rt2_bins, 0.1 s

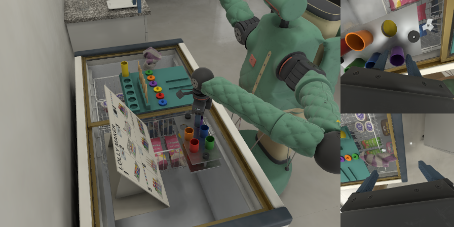R 632 -555 273, 0 0 -100, 0 -100 0, 110. L 569 231 76, 0 0 -100, -57 -82 0, 47. Base. Camera 967 1026 906, -24 -70 -67, -95 32 0

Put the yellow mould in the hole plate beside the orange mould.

0 128 128 128 128 128 128 0 128 128 134 128 128 128 145 128 128 128
